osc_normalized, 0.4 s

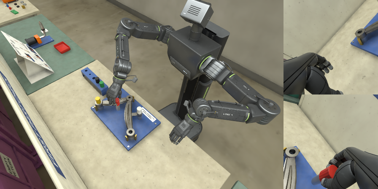R 600 27 220, 0 0 -100, 92 40 0, 22, tips 13 21 104, 18 55 106, 4 56 105, -10 48 102, -23 50 92. L 439 349 180, 0 0 -100, -100 -1 0, 52, tips 13 -7 105, 18 -71 106, 3 -72 106, -10 -72 102, -23 -74 92. Base. Camera 804 594 991, -35 -53 -77, -84 55 -1

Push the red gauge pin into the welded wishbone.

[0.009, 0.524, -0.003, 0.002, 0.006, 0.097, 0.81, 0.000, 0.000, 0.000, 0.000, 0.000, 0.000, 0.000, 0.000, 0.000, 0.000, 0.000, 0.000, 0.000, 0.000, 0.000, 0.000, 0.002, -0.001, 0.000, 0.000, 0.000, -0.30, 0.000, 0.000, 0.000, 0.000, 0.000, 0.000, 0.000, 0.000, 0.000, 0.000, 0.000, 0.000, 0.000, 0.000, 0.000, 0.000, 0.000, 0.000]
